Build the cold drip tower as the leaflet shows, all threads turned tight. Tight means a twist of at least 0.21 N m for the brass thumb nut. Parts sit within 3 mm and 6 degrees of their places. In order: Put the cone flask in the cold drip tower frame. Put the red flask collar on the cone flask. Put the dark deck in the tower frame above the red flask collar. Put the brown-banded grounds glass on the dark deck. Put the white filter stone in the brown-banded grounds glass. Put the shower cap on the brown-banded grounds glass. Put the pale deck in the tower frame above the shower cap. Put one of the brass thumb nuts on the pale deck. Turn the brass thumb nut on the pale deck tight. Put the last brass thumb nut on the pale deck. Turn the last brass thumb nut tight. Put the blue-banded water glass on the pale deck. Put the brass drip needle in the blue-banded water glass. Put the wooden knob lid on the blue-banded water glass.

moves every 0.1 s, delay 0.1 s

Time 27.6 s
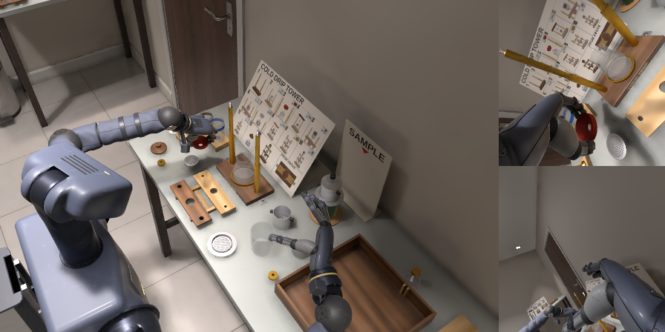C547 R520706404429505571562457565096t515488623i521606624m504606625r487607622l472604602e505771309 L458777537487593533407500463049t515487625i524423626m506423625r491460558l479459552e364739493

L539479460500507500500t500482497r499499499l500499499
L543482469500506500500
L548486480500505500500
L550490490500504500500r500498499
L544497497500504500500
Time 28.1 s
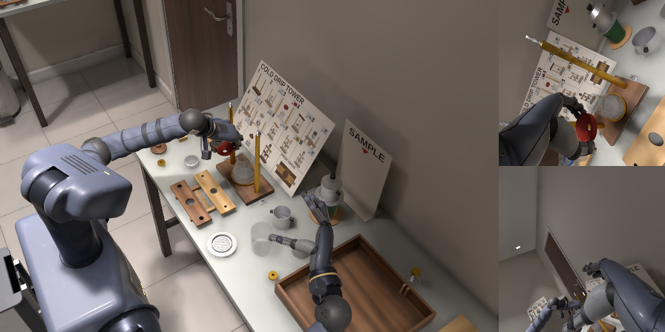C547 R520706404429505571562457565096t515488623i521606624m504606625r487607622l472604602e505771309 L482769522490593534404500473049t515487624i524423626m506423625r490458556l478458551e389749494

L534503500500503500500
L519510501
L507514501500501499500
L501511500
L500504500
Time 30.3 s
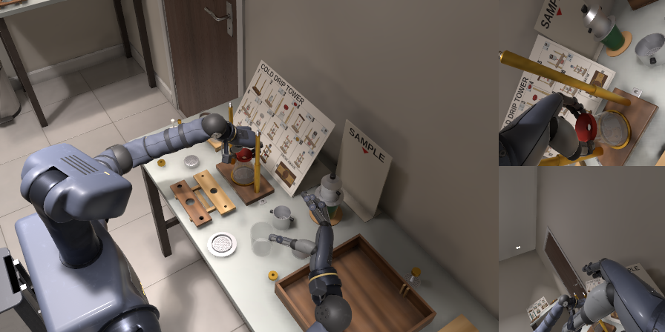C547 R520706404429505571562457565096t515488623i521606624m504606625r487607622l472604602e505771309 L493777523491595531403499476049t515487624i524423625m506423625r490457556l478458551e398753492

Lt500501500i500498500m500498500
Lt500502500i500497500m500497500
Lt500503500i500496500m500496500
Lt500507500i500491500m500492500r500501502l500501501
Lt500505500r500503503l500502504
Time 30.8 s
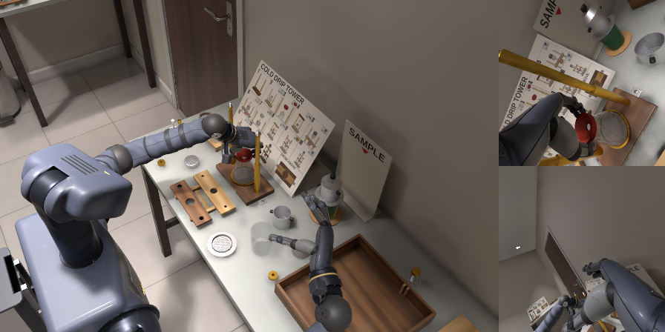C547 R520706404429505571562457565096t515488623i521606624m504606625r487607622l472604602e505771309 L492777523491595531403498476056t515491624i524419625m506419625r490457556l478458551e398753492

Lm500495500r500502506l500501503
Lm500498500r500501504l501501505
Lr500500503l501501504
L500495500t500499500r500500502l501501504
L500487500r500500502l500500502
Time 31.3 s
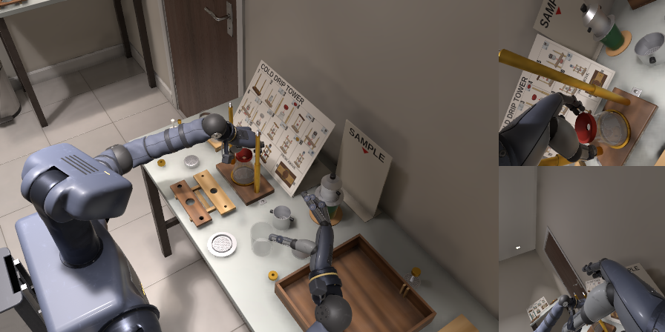C547 R520706404429505571562457565096t515488623i521606624m504606625r487607622l472604602e505771309 L492777523491595531403498476067t515495624i524412625m506413625r490460562l479461558e398753492

L497480499500499500500r500500502l500500502
L494478496499498499500r500500502l500500501
L487481492497497499500r500500502
L478487487496497499500
L470496482496496498500
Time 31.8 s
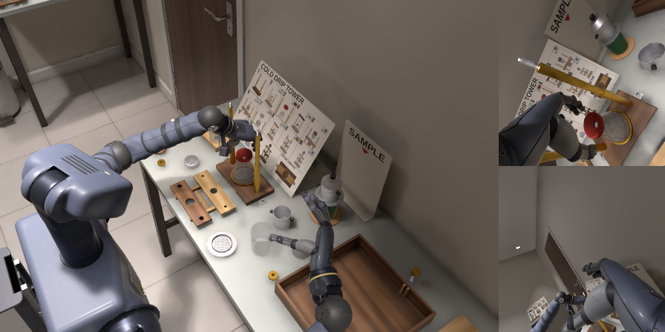C547 R520706404429505571562457565096t515488623i521606624m504606625r487607622l472604602e505771309 L488768520491596528404499473066t515494624i524412625m506413625r490460565l478461560e394750494

L466503480495494497500
L463513479493493497500
L463524478492492497500
L463530478492491497500
L461531477492491497500
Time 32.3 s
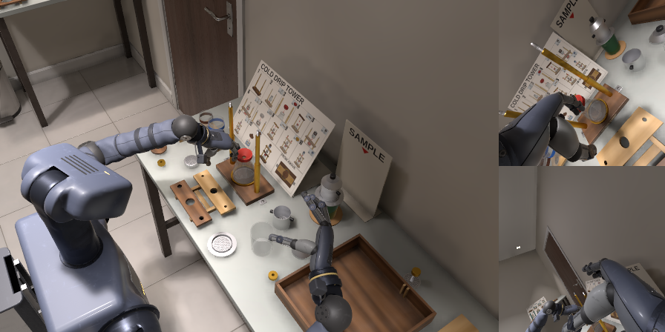C547 R520706404429505571562457566096t515488623i521606624m504606625r487607622l472604602e505771309 L470774508494599516408501461066t515494624i524412625m506413625r490460566l479461560e370750491

L461530476492491497500
L462528477492492497500
L466527479493494498500
L474525484495495499500
L483524489497496499500
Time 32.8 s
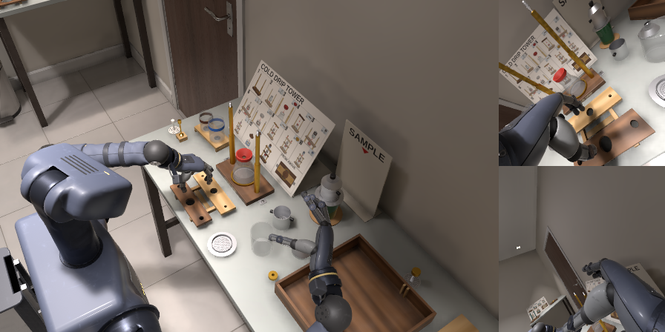C547 R520706404429505571562457565096t515488623i521606624m504606625r487607622l472604602e505771309 L450790496499600502414500448066t515494624i524412625m506413625r490460566l479461560e348746481

L492521495
L497516498
L499508500
hold
L500500500
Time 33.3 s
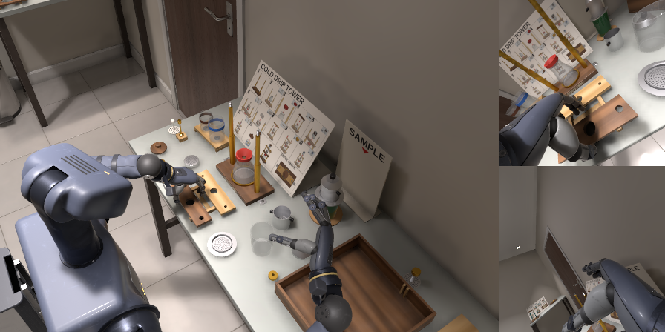C547 R520706404429505571562457565096t515488623i521606624m504606625r487607622l472604602e505771309 L447798494500600501416500446066t515494624i524412625m506413625r490460566l479461560e346749477

L500500500499500500500
hold
L500500500500500500500
hold
hold
L500507500i500501500
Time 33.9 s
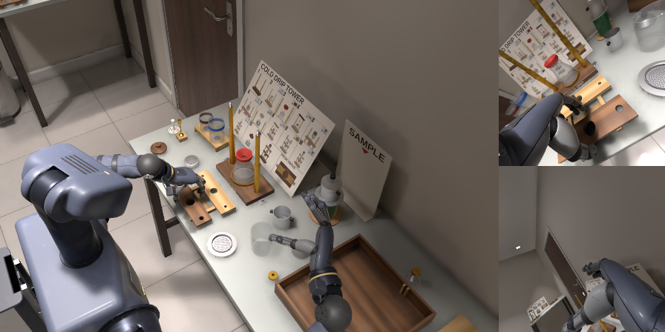C547 R520706404429505571562457565096t515488623i521606624m504606625r487607622l472604602e505771309 L447798494500600500416500446066t515494624i524412625m506413625r490460566l479461560e346749477

L500513500
L500515500
L500513500
L500508500
hold
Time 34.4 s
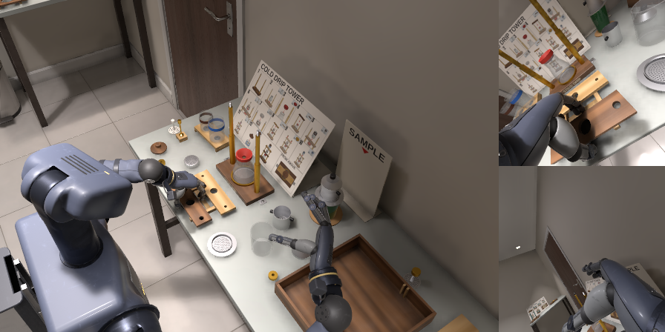C547 R520706404429505571562457565096t515488623i521606624m504606625r487607622l472604602e505771309 L447804494500600500416500446066t515494624i524413625m506413625r490460566l479461560e346753475

hold
hold
Lt500495500i500505500m500505500
hold
Lt500495500i500505500m500505500
Lt500496500i500505500m500505500
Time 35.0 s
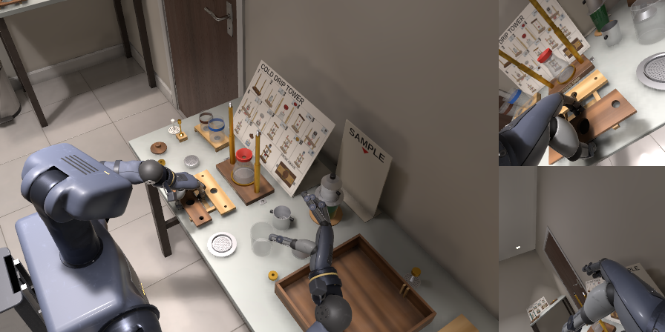C547 R520706404429505571562457565096t515488623i521606624m504606625r487607622l472604602e505771309 L447804494500600500416500446057t515489624i524418625m506417625r490460566l479461560e346753475

Lt500496500i500505500m500505500
Lt500496500i500501500m500505500
Lt500494500i500502500m500502500
Lt501481497i499508499m500507498r500500498l500500498
Lt502470494i499514498m500513497r500500497l501500497
Lt503468493i499515497m500514496
L500496500t503468493i498518497m499517496r500500497l501499497
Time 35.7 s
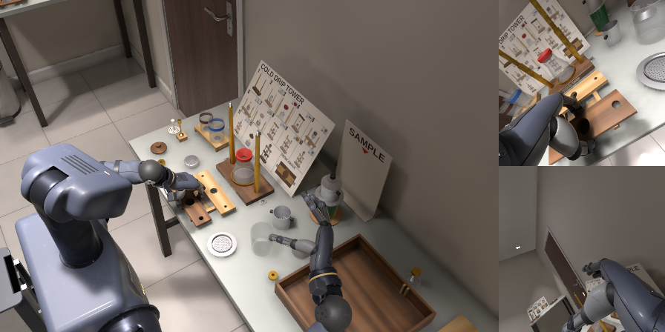C547 R520706404429505571562457565096t515488623i521606624m504606625r487607622l472604602e505771309 L447804494500600500416500446050t515486624i524421625m507420625r490460563l479461557e346753475

L500490500t503468492i498518497r500500497
L504485498l500500498
L512485494t502467492i499517497r500500497l500500498
L523486491
L533486490r500499497l500499498
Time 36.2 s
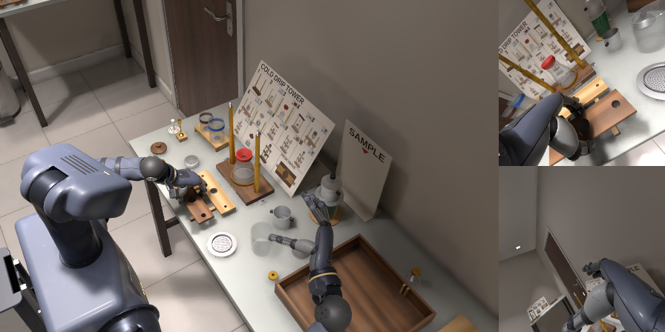C547 R520706404429506571562457565096t515488623i521606624m504606625r487607622l472604602e505771309 L452798491500600500416500446050t515486624i524421625m506421625r490460559l479460554e351754478

L535482492
L530476496
L522467502r499499499l500499498
L516456507
L513446512
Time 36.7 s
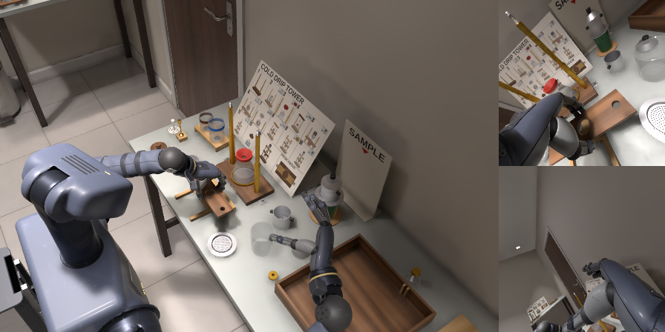C547 R520706404429505571562457565096t515488623i521606624m504606625r487607622l472604602e505771309 L467782491500600500416500446050t515486624i524421625m506421625r490458557l478459551e370758485

L511440516r500499499
L509438518
L508438520
L509439522
L511441524
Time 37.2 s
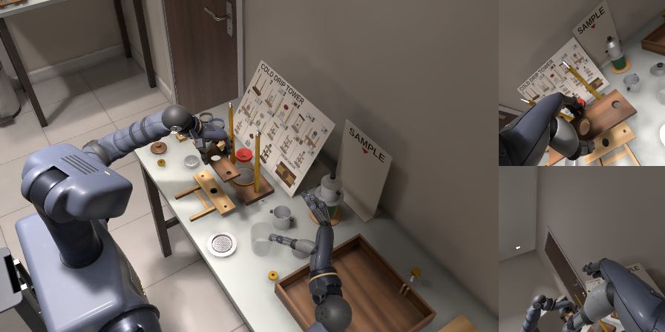C547 R520706404429505571562457565096t515488623i521606624m504606625r487607622l472604602e505771309 L472749501500600500416500446050t515486624i524421625m506421625r490458556l478459551e386747495

L515447525e532469514
L519455526e529470511
L522464527e531476506
L527474527e533481502
L529487525
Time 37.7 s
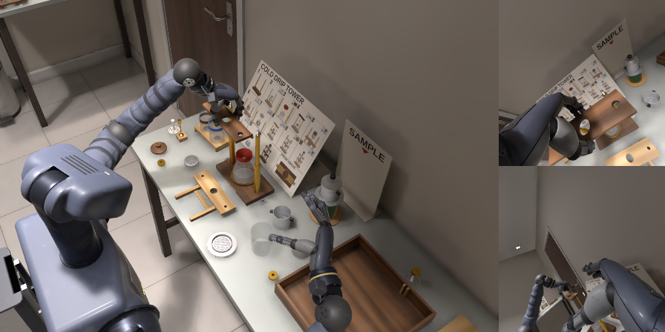C547 R520706404429505571562457565096t515488623i521606624m504606625r487607622l472604602e505771309 L483727516499600499416499446050t515486624i524421625m506421625r490458556l478459551e404732500

L529499523
L522509516
L511515508
L502514502501499499500
hold
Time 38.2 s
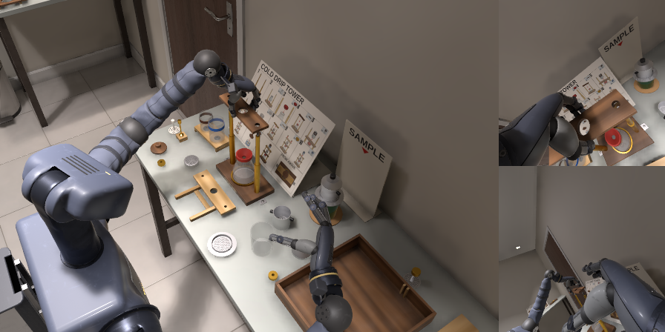C547 R520706404429505571562457565096t515488623i521606624m504606625r487607622l472604602e506771309 L492730523500600500416499446050t515486624i524421625m506421625r490458556l478459551e411732499

hold
hold
L501500500
hold
hold
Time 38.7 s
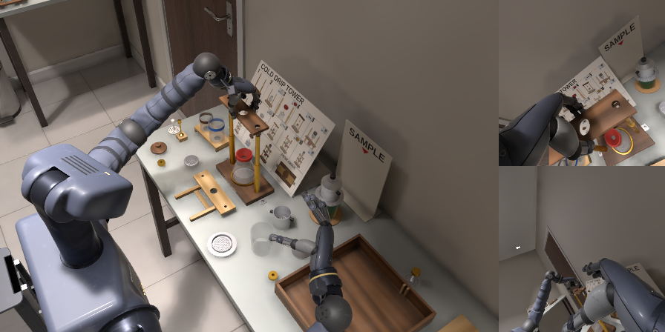C547 R520706404429505571562457565096t515488623i521606624m504606625r487607622l472604602e506771309 L492731523500600500416500445050t515486624i524421625m506421625r490458556l478459551e410733499

hold
L500505500
L501511500
L501513501500500501500
L500512501
hold
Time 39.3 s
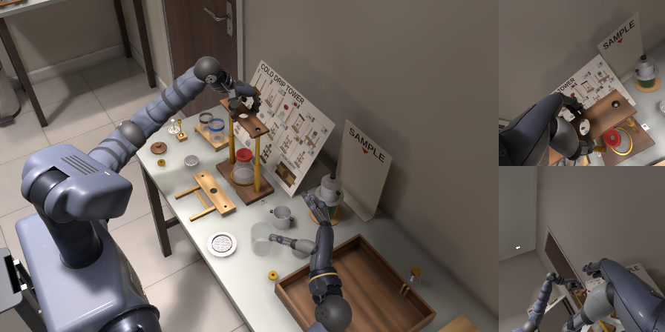C547 R520706404429505571562457565096t515488623i521606624m504606625r487607622l472604602e506771309 L492735523499600500416499445050t515486624i524421625m506421625r490458556l478459551e409735499

L500501499
hold
hold
L500500500
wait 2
L500501500
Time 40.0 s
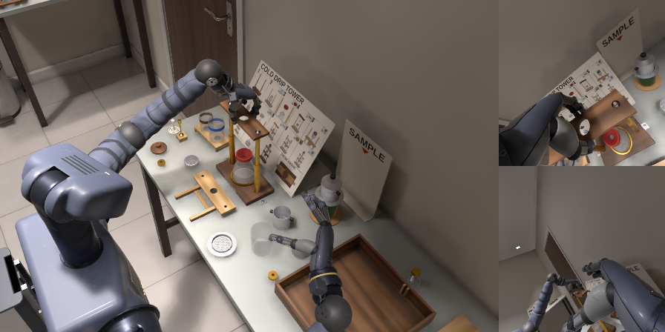C547 R520706404429505571562457565096t515488623i521606624m504606625r487607622l472604602e506771309 L492736523499600500416499445050t515486624i524421625m506421625r490458556l478459551e409735499

L500502500
L500503500
L500503500
L500504500
L500504500
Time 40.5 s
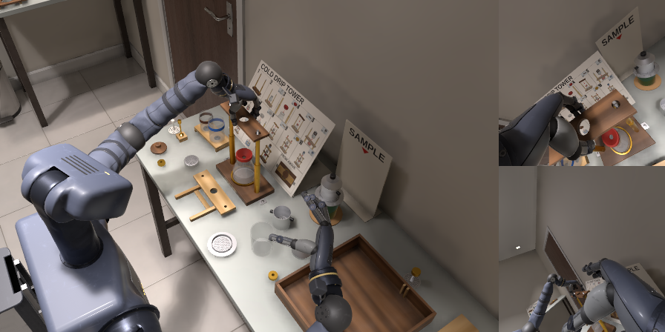C547 R520706404429505571562457565096t515488623i521606624m504606625r487607622l472604602e506771309 L493738523499600500416499445050t515486624i524421625m506421625r490458556l478459551e409736498

L499504500
L499504500
L500503499
hold
hold
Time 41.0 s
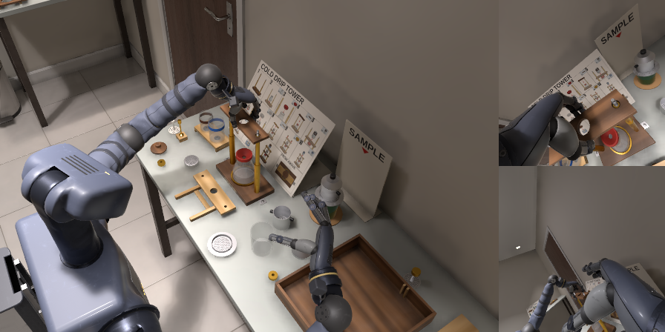C547 R520706404429505571562457565096t515488623i521606624m504606625r487607622l472604602e506771309 L492740523499600500416499445050t515486624i524421625m506421625r490458556l478459551e408737498

hold
L500508500
L500518500
L500527500
L500532500
L499534500
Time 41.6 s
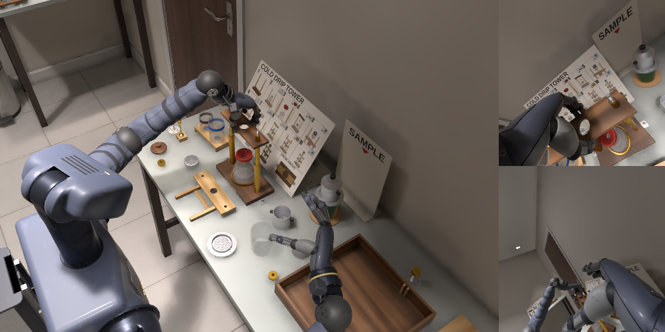C547 R520706404429505571562457565096t515488623i521606624m504606625r487607622l472604602e506771309 L493749523499600500416499445050t515486624i524421625m506421625r490458556l478459551e404742497

L499534500
L500533500
L500530500
L500523499
L500515499
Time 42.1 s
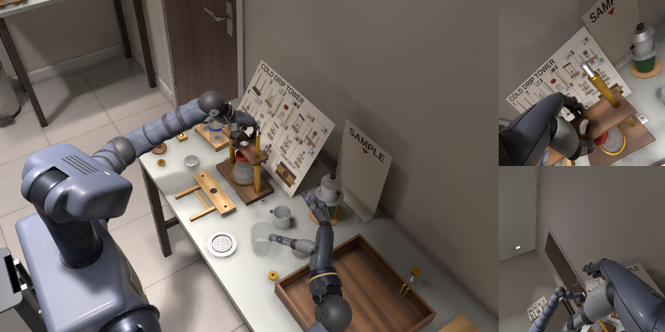C547 R520706404429505571562457565096t515488623i521606624m504606625r487607622l472604602e506771309 L492766523499600500416499445050t515486624i524421625m506421625r490458556l478459551e400749494

hold
L500501500
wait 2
L500501500t500483497i499509499m500508498
Lt500501500i500501500m500501500
Lt500501500i500498500m500499500
Lt500502500i500497500m500497500
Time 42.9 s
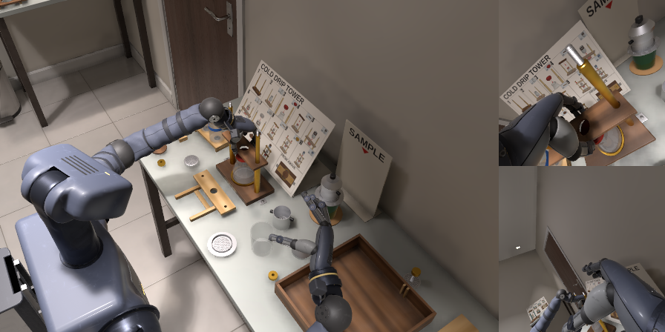C547 R520706404429505571562457565096t515488623i521606624m504606625r487607622l472604602e506771309 L493769523499600500416500445054t515489624i524420625m506420625r490458556l478459551e399749494

Lt500502500i500496500m500496500
Lt500507500i500493500m500492500r500501502l500501501
Lt500507500r500503503l501502505
Lt500504500r500501506l500501504
Lr500501504l500501503
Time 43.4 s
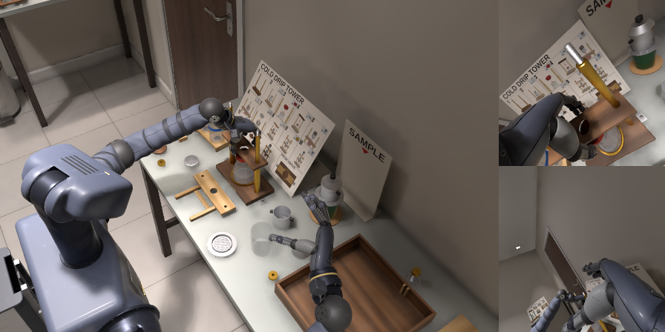C547 R520706404429505571562457565096t515488623i521606624m504606625r487607622l472604602e506771309 L493769523499600500416499445068t515495624i524413625m506412625r490460559l478460554e399750494

Li500499500r500500503l500501504
L500495500r500500502l501501504
L500487500t500499500r500500502l501500504
L497479498501500500500r500500502
L493473494502500501500r500500502
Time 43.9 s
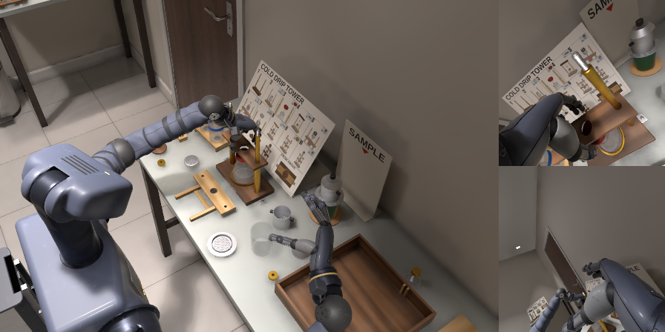C547 R520706404429505571562457565096t515488623i521606624m504606625r487607622l472604602e506771309 L492764523499600501416500445068t515495624i524412625m506412625r490460564l479461559e400748495

L484473490503500502500r500500502
L473475486504499502500
L465482488504499503500
L463488495504499503500e468487505
L463495505504499504500
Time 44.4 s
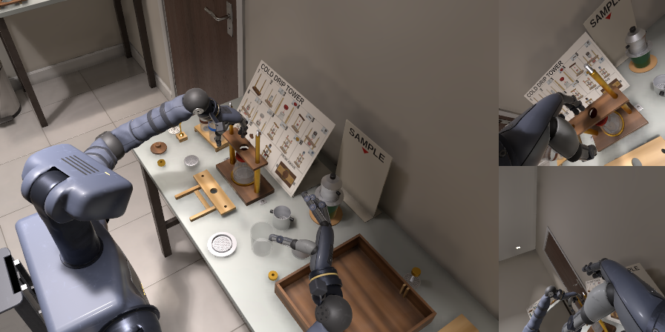C547 R520706404429505571562457565096t515488623i521606624m504606625r487607622l472604602e505771309 L478753518495600508417500444068t515495624i524412625m506412625r490460566l479461560e389742498

L464501516504499504500
L466506526505499504500
L467509535506498505500
L471511541506498505500
L477513545507498505500
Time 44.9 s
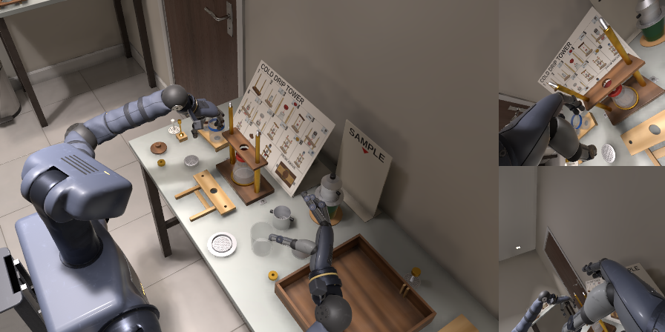C547 R520706404429505571562457565096t515488623i521606624m504606625r487607622l472604602e505771309 L459756533487598518419499442068t515495624i524412625m506412625r490460566l479461560e371735497

L483516549508498505500
L488518553508498506500
L494520555508498506500
L500520556508498505500
L504521554507499504500
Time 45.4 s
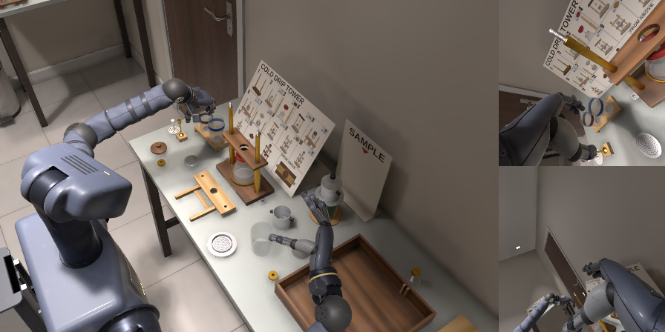C547 R520706404429506571562457565096t515488623i521606624m504606625r487607622l472604602e505771309 L452766563476592530421499439068t515495624i524412625m506412625r490460566l479461560e376737498

L507522551507499504500
L508523544507499504500
L508523533505499503500
L506521520504500501500
L504518508
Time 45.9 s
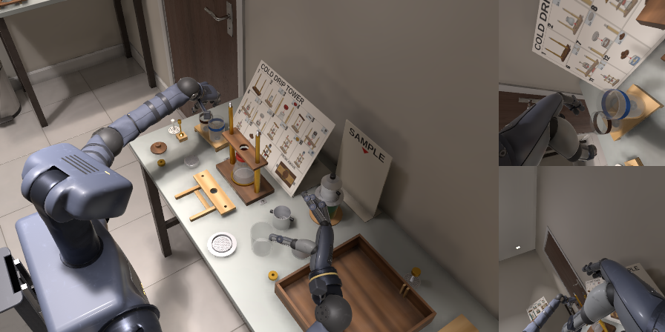C547 R520706404430505571562457565096t515488623i521606624m504606625r487607622l472604602e505771309 L455778584470588537422499437068t515495624i524412625m506412625r490460566l479461560e392742498

L502512501501500500500
hold
L501501500
hold
hold
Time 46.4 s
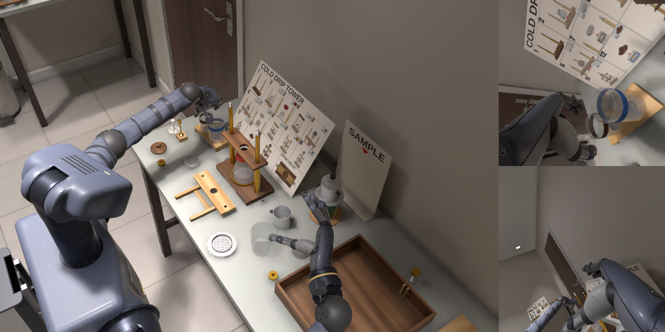C547 R520706404429505571562457565096t515488623i521606624m504606625r487607622l472604602e505771309 L455781584469588538422500437068t515495624i524412625m506412625r490460566l479461560e393743497

hold
L500507499
L500515499
L500519499
L500516500
L500509500
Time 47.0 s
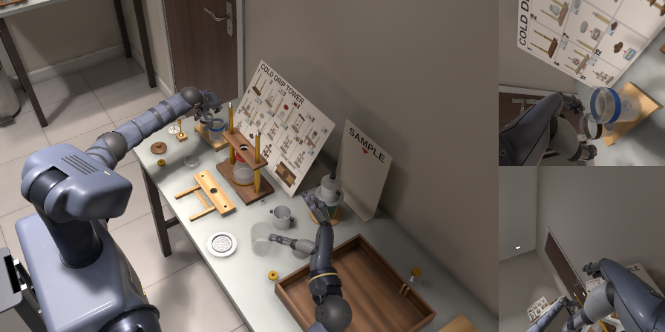C547 R520706404429505571562457565096t515488623i521606624m504606625r487607622l472604602e505771309 L455787584469587538422500437068t515495624i524412625m506412625r490460566l479461560e394745496

hold
hold
hold
L500495500
L500490500
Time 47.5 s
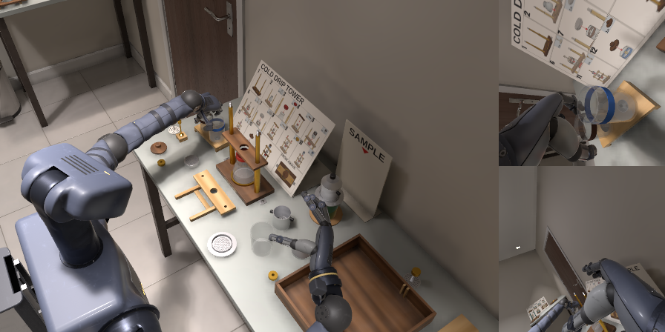C547 R520706404429505571562457565096t515488623i521606624m504606625r487607622l472604602e505771309 L455788584470587538422500437068t515495624i524412625m506412625r490460566l479461560e394745496

L500487499
L500487499
L500487500
L500489500
L500493500
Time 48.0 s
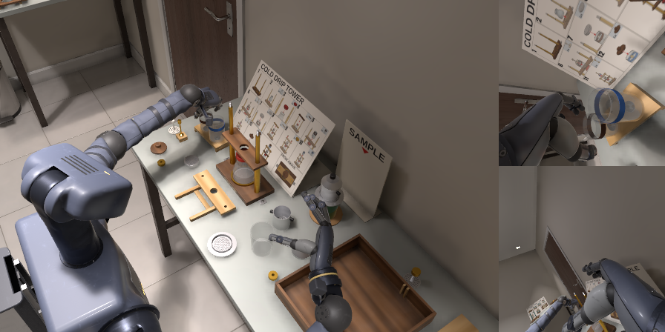C547 R520706404429505571562457565096t515488623i521606624m504606625r487607622l472604602e505771309 L455781584470588538422500437068t515495624i524412625m506412625r490460566l479461560e393743497

hold
hold
hold
L500508500501499500500
L499516500
L500519500
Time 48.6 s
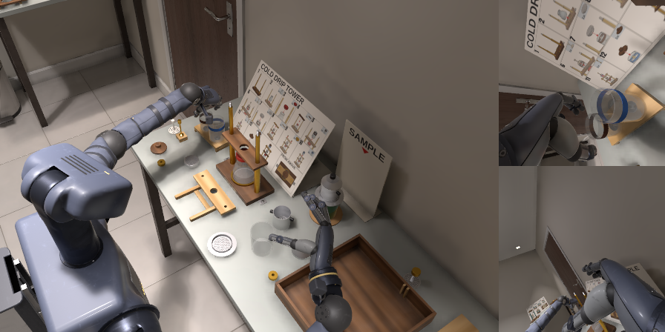C547 R520706404429505571562457565096t515488623i521606624m504606625r487607622l472604602e505771309 L455783584469587538422500437068t515495624i524412625m506412625r490460566l479461560e393744497

L500516501
L500510500
hold
hold
hold
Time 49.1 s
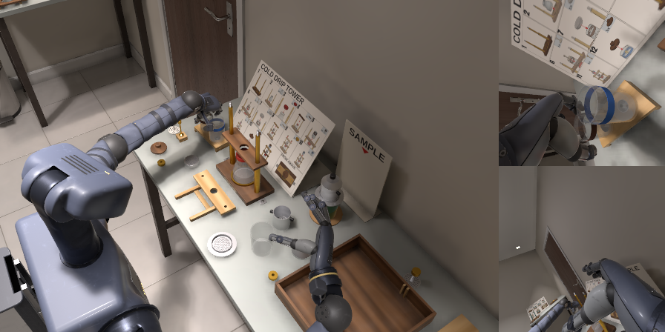C547 R520706404429505571562457565096t515488623i521606624m504606625r487607622l472604602e505771309 L455789584469587538423500437068t515495624i524412625m506412625r490460566l479461560e394746496

hold
Lt500496500i500504500m500504500
Lt500495500i500505500m500505500
Li500505500m500505500
Lt500496500i500505500m500505500
Lt500496500i500505500m500505500
Lt500496500i500505500m500505500
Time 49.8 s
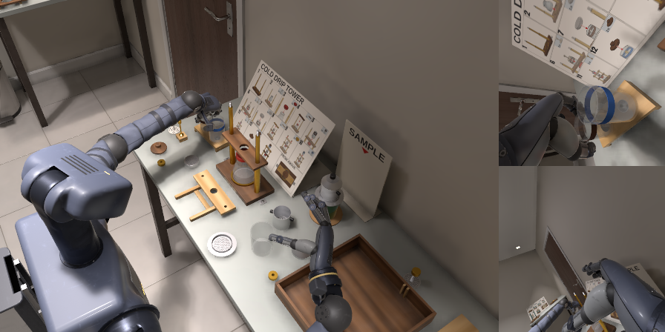C547 R520706404429505571562457565096t515488623i521606624m504606625r487607622l472604602e505771309 L455789584469587538423500437056t515489624i524419625m506418625r490460566l479461560e394746496

Lt500496500i500505500m501505500
Lt500496500i500505500m501505500
Lt500496500i500501500m500505500
Li500502500m500502500
Lt501488498i499506499m500505498r500500498l500500498
Lt502480496i499510498m500509497r500500497
L500499500t502478496i499511498m499510497l501500497
